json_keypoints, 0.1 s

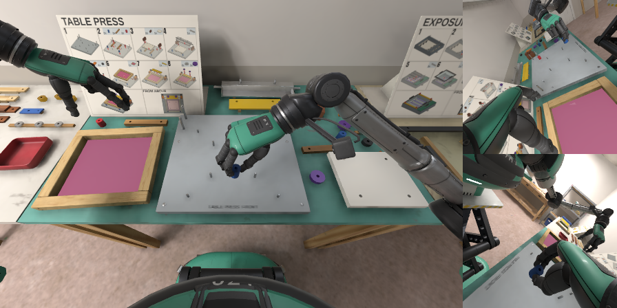R 333 -11 112, -7 24 -97, -25 94 25, 13, tips 14 33 124, 23 60 125, 6 61 125, -10 42 56, -22 42 51. L 480 328 158, 0 0 -100, -26 97 0, 96, tips 15 12 123, 24 -105 124, 6 -106 125, -10 -40 66, -21 -39 60. Base. Head 0 46. Camera 144 0 440, 57 0 -82, 0 -100 0
{"right": {"points": [341.4, -40.0, 228.1, 337.3, -26.8, 107.8, 329.3, 3.8, 115.8], "thumb": [14.4, 32.9, 123.8], "index": [23.1, 60.4, 124.8], "middle": [6.5, 60.6, 125.0], "ring": [-10.1, 42.4, 56.1], "little": [-21.8, 41.6, 51.1]}, "left": {"points": [479.7, 327.5, 278.2, 465.2, 383.7, 158.3, 495.0, 271.6, 158.2], "thumb": [15.1, 12.3, 123.0], "index": [23.9, -105.4, 124.3], "middle": [5.9, -106.2, 125.3], "ring": [-10.2, -40.1, 65.9], "little": [-21.4, -39.3, 59.6]}, "base": [0.0, 0.0, 0.000], "head": [0.001, 0.808]}

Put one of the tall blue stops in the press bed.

{"right": {"points": [341.2, -39.6, 228.2, 335.6, -20.5, 109.5, 330.7, -1.8, 114.4], "thumb": [16.5, 53.0, 116.7], "index": [21.8, 49.5, 121.1], "middle": [6.3, 52.2, 121.6], "ring": [-10.6, 42.0, 56.7], "little": [-21.4, 41.4, 51.6]}, "left": {"points": [479.4, 327.9, 278.2, 465.0, 384.0, 158.2, 494.8, 271.9, 158.3], "thumb": [15.1, 12.0, 123.1], "index": [23.1, -105.7, 124.2], "middle": [6.0, -106.2, 125.3], "ring": [-10.5, -41.0, 66.5], "little": [-20.7, -38.8, 60.3]}, "base": [-12.3, 41.7, 0.000]}
